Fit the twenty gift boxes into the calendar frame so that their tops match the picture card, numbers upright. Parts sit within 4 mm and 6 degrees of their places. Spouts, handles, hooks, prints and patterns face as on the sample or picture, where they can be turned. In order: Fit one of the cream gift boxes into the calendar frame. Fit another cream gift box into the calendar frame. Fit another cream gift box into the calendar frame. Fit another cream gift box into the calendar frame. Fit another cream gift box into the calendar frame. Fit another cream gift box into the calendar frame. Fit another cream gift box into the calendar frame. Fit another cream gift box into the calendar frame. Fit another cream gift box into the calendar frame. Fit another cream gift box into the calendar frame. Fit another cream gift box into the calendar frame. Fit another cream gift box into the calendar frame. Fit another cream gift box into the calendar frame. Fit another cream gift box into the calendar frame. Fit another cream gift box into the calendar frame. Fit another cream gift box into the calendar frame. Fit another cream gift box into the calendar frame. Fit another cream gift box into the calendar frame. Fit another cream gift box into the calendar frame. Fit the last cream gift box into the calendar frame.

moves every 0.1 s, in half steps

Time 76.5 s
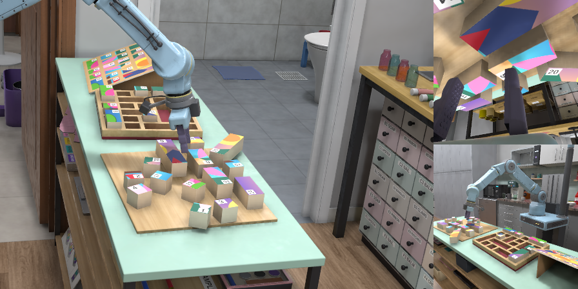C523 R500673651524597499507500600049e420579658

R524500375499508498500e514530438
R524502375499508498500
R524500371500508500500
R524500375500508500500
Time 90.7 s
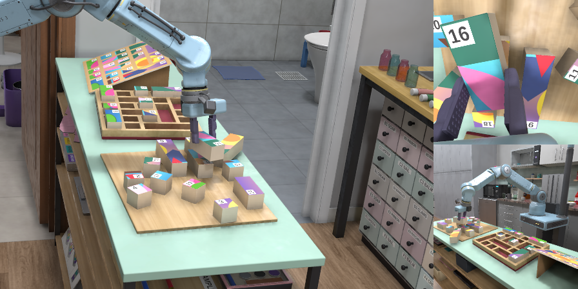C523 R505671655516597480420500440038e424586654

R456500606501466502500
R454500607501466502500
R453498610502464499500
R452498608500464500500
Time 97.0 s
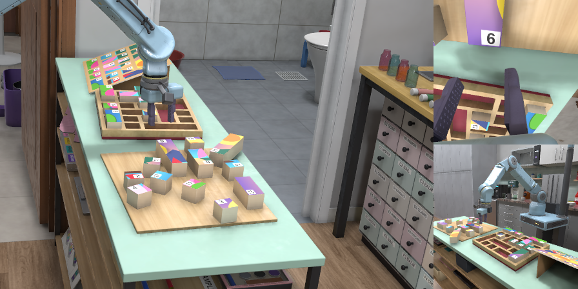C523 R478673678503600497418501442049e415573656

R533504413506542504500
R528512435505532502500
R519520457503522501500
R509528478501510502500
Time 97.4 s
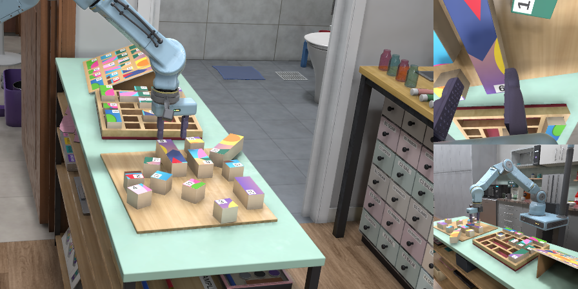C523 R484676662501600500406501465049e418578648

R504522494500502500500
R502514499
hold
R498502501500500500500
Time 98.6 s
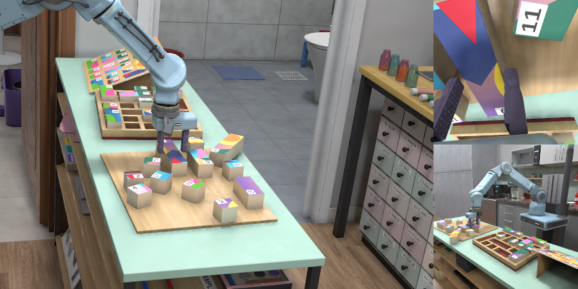C523 R485684661500600500406501467049e421583648

R505512502
R503506501499500498486
hold
hold
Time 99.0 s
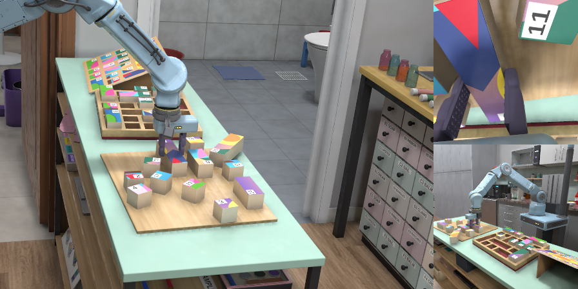C523 R486685662501600500406501467039e422584648

hold
R500500500500500500494
hold
R500498500
R500492500
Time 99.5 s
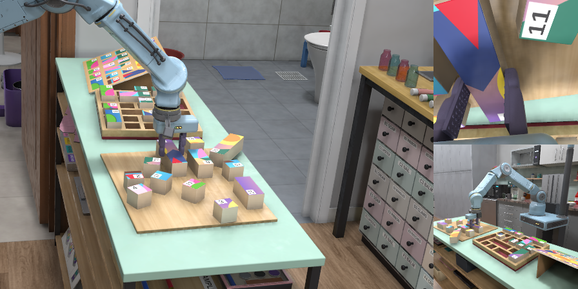C523 R486685662501600500406501467039e422584648

R500480500
R500456500500500500500
R500438500
R502438508500506500500
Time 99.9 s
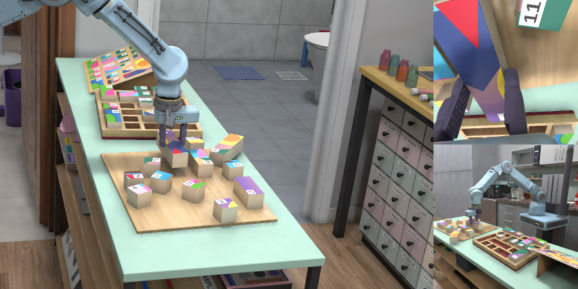C523 R486677662501600500406501467039e419580648

R502452519500516500500
R501474539500532500500
R500488555500548500500
R500498573500560500500
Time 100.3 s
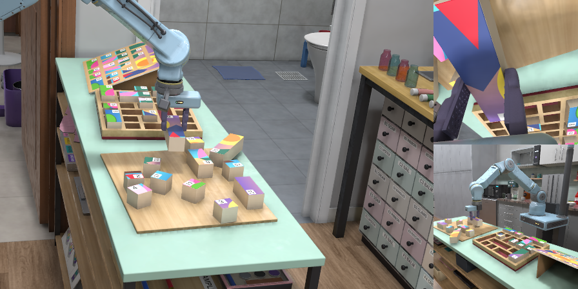C523 R486670669501600500401501490039e418576655

R500500582500566500500
R502500586500570500500
R502500586500572500500
R501498584500570500500
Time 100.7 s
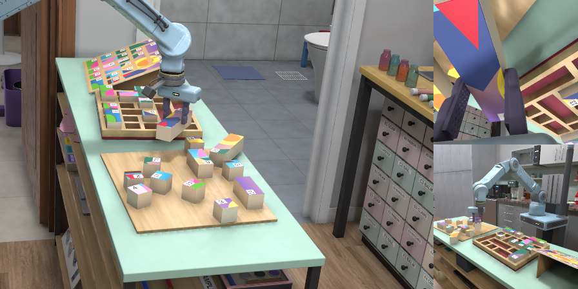C523 R486671687500600500409500540039e418577669

R501498584500570500500
R504498585500570500500
R502498581500568500500
R501498580500566500500
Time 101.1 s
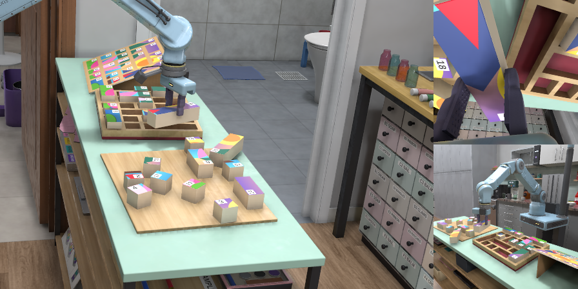C523 R486670706500600500441500581039e418580684

R501502575500562500500
R502510559500550500500
R502518541500536500500
R502530521500518500500
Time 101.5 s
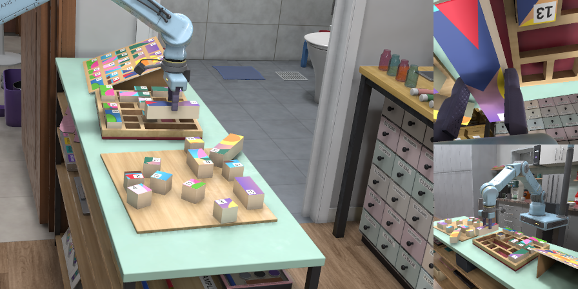C523 R486673719500600500476500597039e417585695

R499536507500506500500
R500528500
R499514498
R499504498
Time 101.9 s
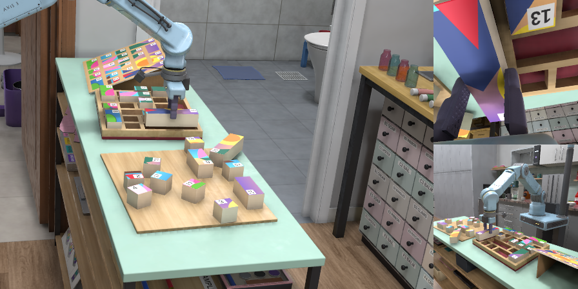C523 R486679720500600501479499598039e419588696

R500500500
hold
hold
hold
R501500497500502500500
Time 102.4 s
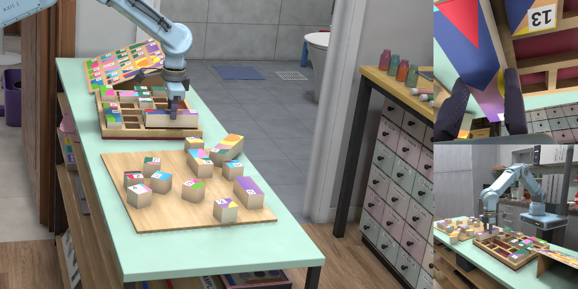C523 R486679720500600501479499598039e419589696

hold
R501502497
R500502500
R500504500
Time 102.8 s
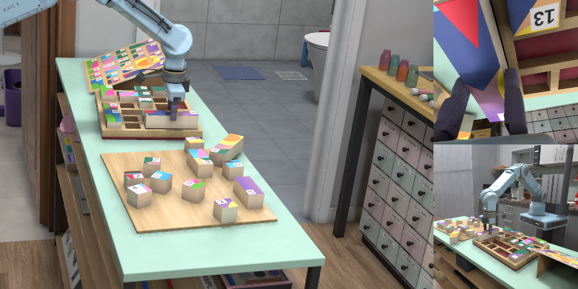C523 R487680720500600501479499598039e419589696

R500504500
R500506500
R500508500
R500510500
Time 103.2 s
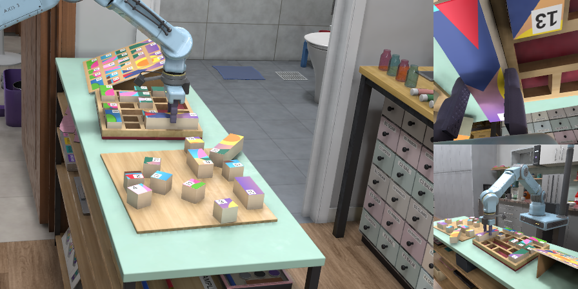C523 R487682720500600501479499598039e420590696

R500510500
R500510500
R500510500
R500508500
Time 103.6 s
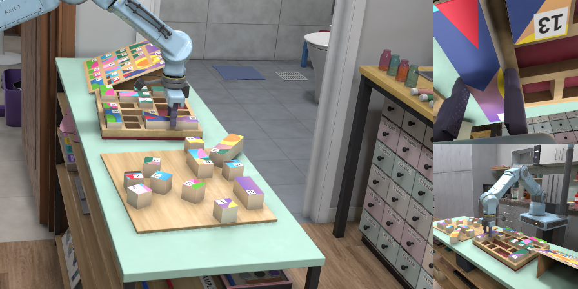C523 R487684720500600501479499598039e420591696

R500508500500502500510
hold
hold
hold
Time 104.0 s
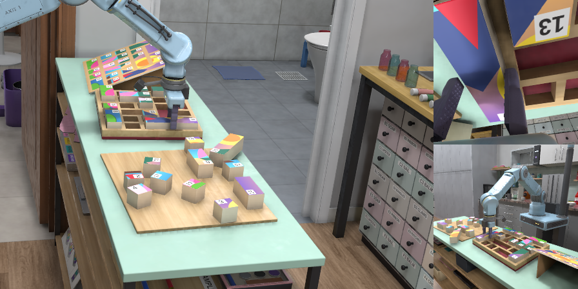C523 R487685720500600501480499598049e420592696

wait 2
R498494501
R500482500
R499462494
R501450484500502500500
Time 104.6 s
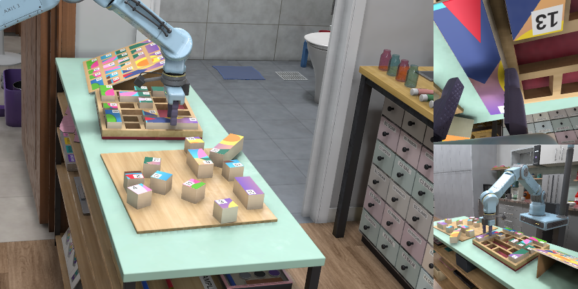C523 R487681719500600501480499598049e419589696

R500454458500508500500
R502468430498512501500
R503482401500516500500
R502494386500520500500
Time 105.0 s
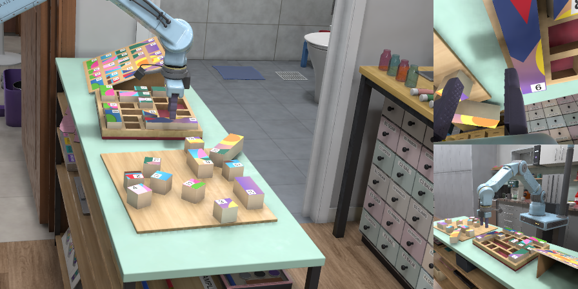C523 R487673705500600500489500599049e418582688

R500500377500522500500
R501500379500522500500
R501500379500522500500
R502500377500522500500
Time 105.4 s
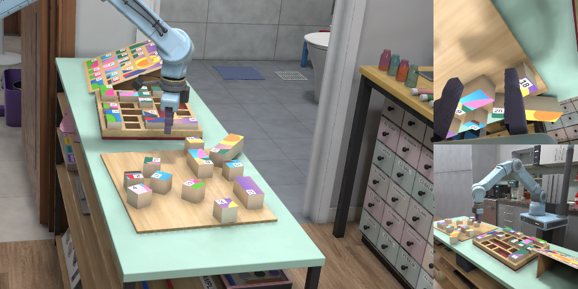C523 R487673678500600500506500600049e418578675

R501500379500522500500
R500500377498522501500
R501500379498522501500
R500502382500522500500
